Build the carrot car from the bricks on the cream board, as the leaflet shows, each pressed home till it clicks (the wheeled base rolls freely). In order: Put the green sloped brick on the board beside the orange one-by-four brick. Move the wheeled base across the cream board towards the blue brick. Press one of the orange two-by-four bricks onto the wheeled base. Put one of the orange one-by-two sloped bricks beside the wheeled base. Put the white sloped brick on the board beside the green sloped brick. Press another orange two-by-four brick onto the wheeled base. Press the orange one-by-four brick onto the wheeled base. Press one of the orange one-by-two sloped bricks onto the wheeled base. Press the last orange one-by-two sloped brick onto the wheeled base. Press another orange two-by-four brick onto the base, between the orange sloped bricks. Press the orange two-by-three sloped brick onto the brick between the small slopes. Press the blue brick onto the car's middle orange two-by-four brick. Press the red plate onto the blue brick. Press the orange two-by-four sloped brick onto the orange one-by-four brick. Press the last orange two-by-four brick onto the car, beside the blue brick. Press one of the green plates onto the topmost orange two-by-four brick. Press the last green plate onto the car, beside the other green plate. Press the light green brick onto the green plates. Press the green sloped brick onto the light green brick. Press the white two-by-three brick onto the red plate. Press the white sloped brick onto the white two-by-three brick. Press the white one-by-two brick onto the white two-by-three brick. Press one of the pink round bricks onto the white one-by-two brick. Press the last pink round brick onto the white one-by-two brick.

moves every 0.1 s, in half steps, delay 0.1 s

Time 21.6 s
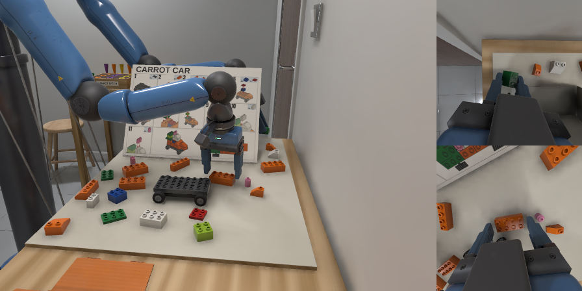C522 R504593433505599515594500467074e423545436 L543588511546588486471500404031e438538538

R499516502
R499508502
hold
hold
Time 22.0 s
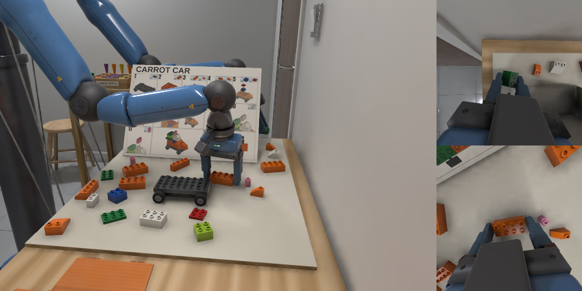C522 R504597433505599515594500467074e423546437 L543588511546588486471500404031e438538538

R498500499500500500460
R498500499500500500460
R500498500500500500460
hold
R500500500500500500460
R500500500500500500490
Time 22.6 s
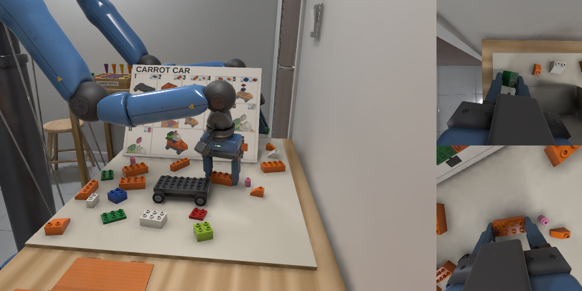C522 R504597433505599515594500467063e423546437 L543588511546588486471500404031e438538538

R500500500500500500490
R500500500500500500490
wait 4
R501482498501504498500 L503474502493498500500
R503466495502508497500 L509446508486494500500
R510456488507516493500 L516422515473490501500
